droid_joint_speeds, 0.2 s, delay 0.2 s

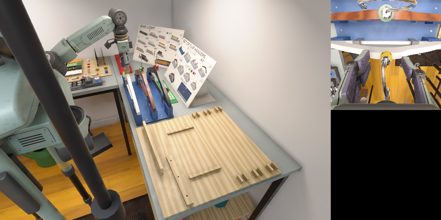R joints -103 112 69 85 69 111 -168, 508 416 239, 0 0 -100, -4 -100 0, 62. Torso joints 603. Base. Camera 376 -520 681, 27 73 -63, 93 -37 -3

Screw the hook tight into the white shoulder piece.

[0.00, 0.00, 0.00, 0.00, 0.00, 0.00, 0.00, 0.70, 0.000, 0.000, 0.000, 0.00]
